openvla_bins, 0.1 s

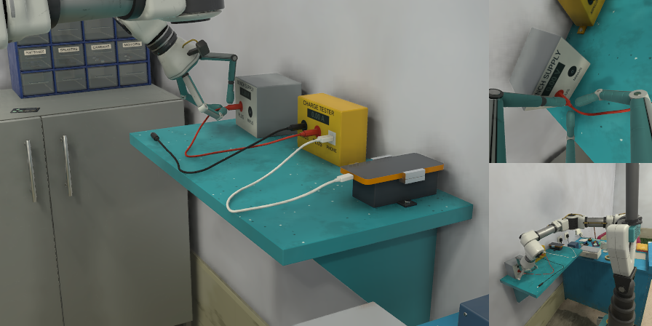R -26 -101 1414, 62 64 45, -70 72 -5, 19, tips 0 -16 168, 14 8 167, -13 8 168. Camera 375, -1 -95 -31

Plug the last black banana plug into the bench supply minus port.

125 123 125 128 125 127 28 128 128 128 128 128 128 128 128 128
